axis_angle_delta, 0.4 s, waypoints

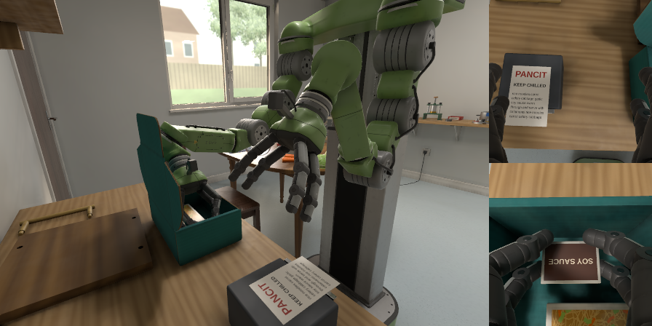R 615 57 55, -4 66 -75, 100 5 -1, 27, tips 18 -23 144, 18 20 144, -18 32 146, -18 -33 146. L 573 255 197, 64 3 -77, 4 -100 0, 126, tips 18 74 147, 18 -74 147, -18 -74 147, -18 74 147. Base. Camera 785 536 352, -50 -82 -28, -85 53 -4

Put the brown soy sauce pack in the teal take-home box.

right position: -0.1 -0.1 -2.3; rotation: -0.17 -0.73 -0.66 0.3; gripper: 4.2; thumb: 0.0 -1.0 0.2; index: 0.0 1.1 0.2; middle: 0.0 -0.2 -0.1; ring: 0.0 0.1 0.0
left position: 0.0 0.0 0.0; rotation: 1.00 -0.02 -0.03 0.1; index: 0.0 0.0 0.0; middle: 0.0 0.0 0.0
base: 0.0 0.0 0.0
